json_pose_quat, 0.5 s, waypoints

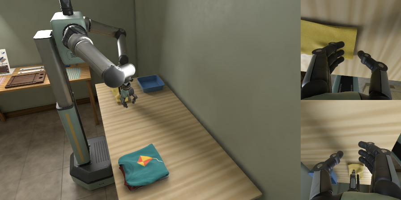R 336 -237 154, 11 14 -98, -99 1 -11, 39, tips 0 -29 145, 23 27 147, 0 27 147, -23 28 147. L 341 6 86, 1 3 -100, 5 -100 -3, 34, tips 0 27 145, 23 -25 147, 0 -25 147, -23 -25 147. Base. Camera 128 -1261 897, 28 77 -57, 94 -34 0
{"right": {"position": [0.336, -0.237, 0.154], "rotation": [0.086, -0.705, 0.704, 0.011], "gripper": 0.039, "thumb": [0.000, -0.029, 0.145], "index": [0.023, 0.027, 0.147], "middle": [0.000, 0.027, 0.147], "ring": [-0.023, 0.028, 0.147]}, "left": {"position": [0.341, 0.006, 0.086], "rotation": [0.014, -1.000, -0.023, -0.005], "gripper": 0.034, "thumb": [0.000, 0.027, 0.145], "index": [0.023, -0.025, 0.147], "middle": [0.000, -0.025, 0.147], "ring": [-0.023, -0.025, 0.147]}, "base": [0.000, 0.000, 0.000]}

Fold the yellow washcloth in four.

{"right": {"position": [0.337, -0.237, 0.153], "rotation": [0.086, -0.705, 0.704, 0.012], "index": [0.023, 0.028, 0.147]}, "left": {"position": [0.335, 0.007, 0.023], "rotation": [0.057, -0.998, -0.002, -0.005], "gripper": 0.037, "thumb": [0.000, 0.028, 0.145], "index": [0.023, -0.026, 0.147], "middle": [0.000, -0.027, 0.147], "ring": [-0.023, -0.026, 0.147]}}
